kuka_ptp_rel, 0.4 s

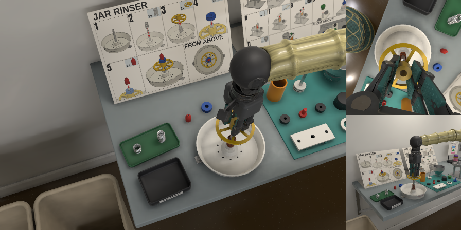R joints 125 27 71 99 -60 -84 -19, 701 -1 169, 1 0 -100, 99 -11 1, 26. Torso joints 430. Camera 416 369 975, 43 -27 -86, -57 -82 -3

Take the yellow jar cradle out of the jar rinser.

PTP_REL {A1 0.55, A2 1.12, A3 -3.15, A4 -6.35, A5 0.49, A6 -1.34, A7 6.70}
GRIP(16.7)
